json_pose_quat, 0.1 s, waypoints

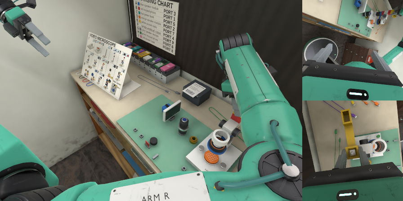R 606 -523 249, -12 -40 -91, -95 32 -2, 32. L 405 145 406, 13 -64 -76, -17 -77 62, 110. Camera 132 -470 651, 62 40 -68, 52 -85 -3
{"right": {"position": [0.606, -0.523, 0.249], "rotation": [0.168, 0.570, -0.794, 0.130], "gripper": 0.032}, "left": {"position": [0.405, 0.145, 0.406], "rotation": [0.337, 0.935, -0.060, 0.090], "gripper": 0.110}}

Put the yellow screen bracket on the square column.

{"right": {"position": [0.606, -0.522, 0.248], "rotation": [0.166, 0.574, -0.791, 0.132], "gripper": 0.047}, "left": {"rotation": [0.337, 0.935, -0.059, 0.090]}}
